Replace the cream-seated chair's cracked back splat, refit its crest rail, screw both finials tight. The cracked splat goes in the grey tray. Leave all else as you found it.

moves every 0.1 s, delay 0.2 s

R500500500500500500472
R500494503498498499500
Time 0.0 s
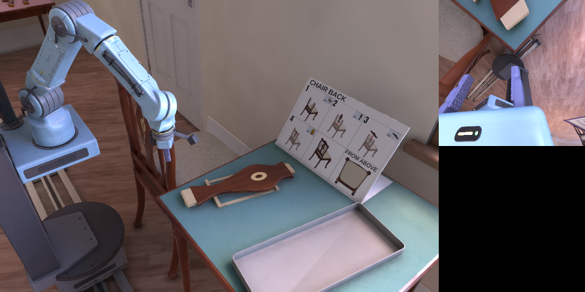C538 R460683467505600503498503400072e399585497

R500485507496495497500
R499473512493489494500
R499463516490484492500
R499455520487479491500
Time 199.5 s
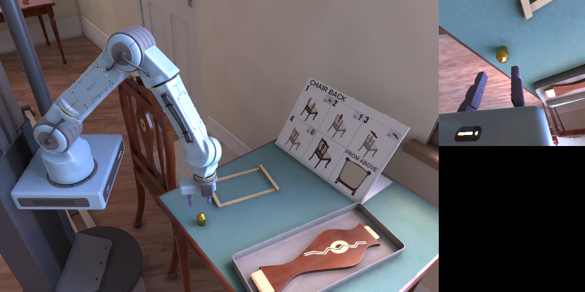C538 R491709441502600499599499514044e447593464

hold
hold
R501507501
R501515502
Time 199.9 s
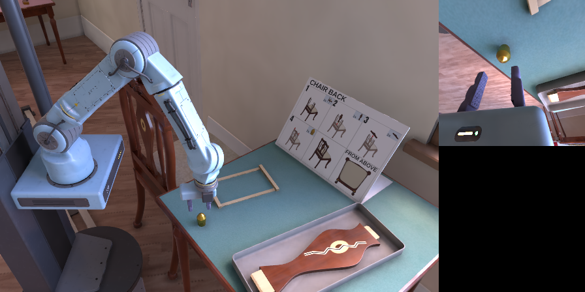C538 R491710440500600500599500515044e447594463

R501521501
R500523501
R500524501
R500523500
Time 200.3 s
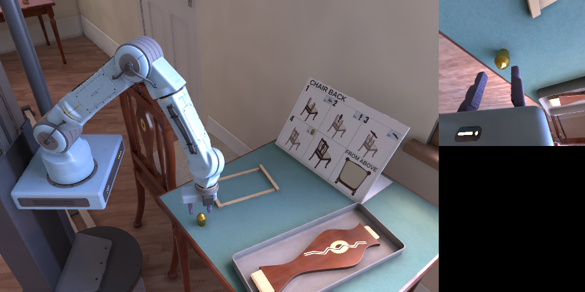C538 R491717440500600500599500515044e451599461

R499519499
R499515500
R500508501
R500503500
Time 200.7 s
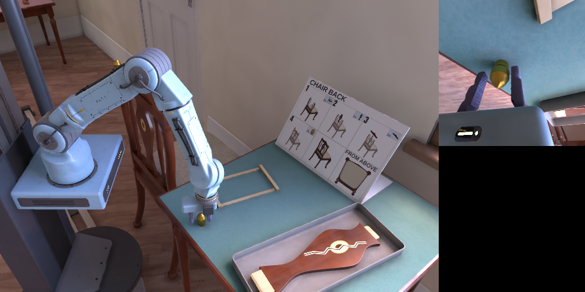C538 R491726440500600500599500515044e455605459

hold
hold
R498500500499500500460
R496500500499500500460
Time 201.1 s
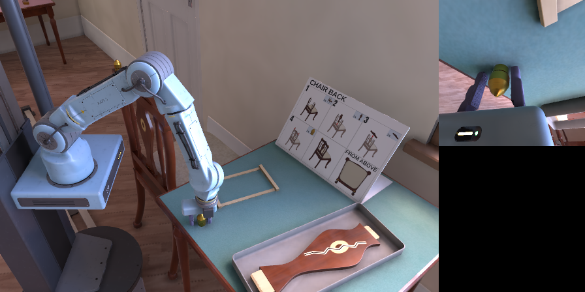C538 R491728440500600500599500515044e456605459

R497500500500500500460
R499498499500500500463
R500491500
R501481501500499500500
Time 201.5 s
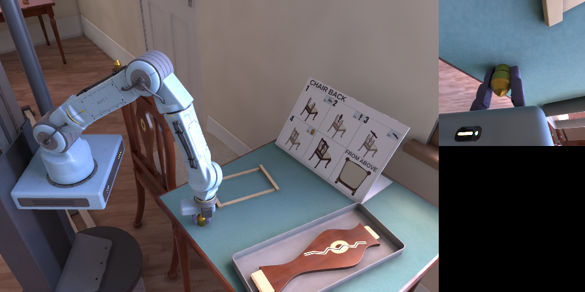C538 R490727440500600500599500515029e455605459

R501474501501493501500
R502470503501485500500
R503469508500473497500
R503468514499463494500
